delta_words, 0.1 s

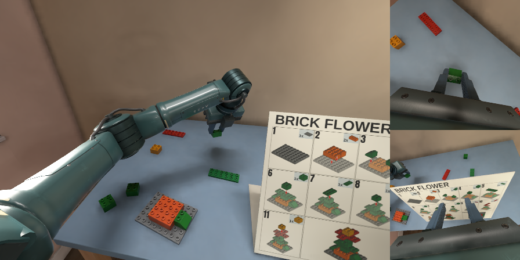R 377 114 205, 4 81 59, 100 1 -7, 46. L 74 325 539, -14 89 43, 96 1 29, 30. Base. Head 24 31. Camera 427, 0 52 85, 100 0 0

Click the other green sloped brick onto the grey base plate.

R right 0 L right 0 close 30 B494479530
